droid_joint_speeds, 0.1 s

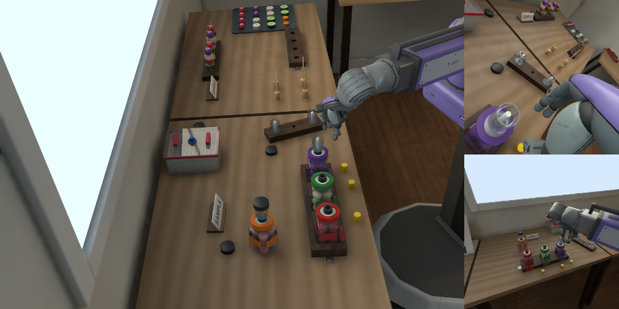R joints -16 99 38 -34 -111 104, 543 36 176, -1 3 -100, -13 -99 -3, 40, tips 15 20 122, 24 75 123, 6 75 123, -9 32 78, -18 32 70. Torso joints 684. Base. Camera 1130 1054 1071, -21 -74 -64, -93 34 -9

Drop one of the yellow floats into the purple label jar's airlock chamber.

[-0.07, -0.41, -0.073, 0.11, 0.02, 0.72, 0.57, 0.000, 0.000, 0.000, 0.000, 0.000, 0.000, 0.000, 0.000, 0.000, 0.000, 0.000, 0.000, 0.000, 0.000, 0.000, 0.000, 0.000, 0.000, 0.00]
